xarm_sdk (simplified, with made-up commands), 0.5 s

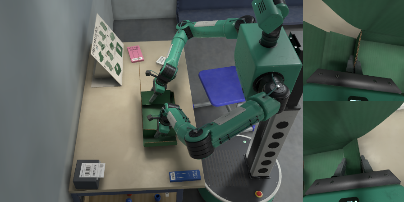R 590 -112 58, 47 6 -88, 3 -100 -5, 46. L 571 136 25, 37 0 -93, 0 -100 0, 2. Base. Camera 593 1192 1441, 0 -68 -74, -100 3 -3
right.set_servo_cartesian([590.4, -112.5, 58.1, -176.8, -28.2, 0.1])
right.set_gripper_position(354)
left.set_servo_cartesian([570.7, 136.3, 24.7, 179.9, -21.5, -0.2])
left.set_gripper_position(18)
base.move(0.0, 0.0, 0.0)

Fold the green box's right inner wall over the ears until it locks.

right.set_servo_cartesian([596.2, -124.9, 36.4, -179.6, -27.1, 0.4])
right.set_gripper_position(273)
left.set_servo_cartesian([572.5, 137.7, 19.4, 180.5, -20.2, 0.3])
left.set_gripper_position(0)
base.move(0.0, -0.2, 0.0)
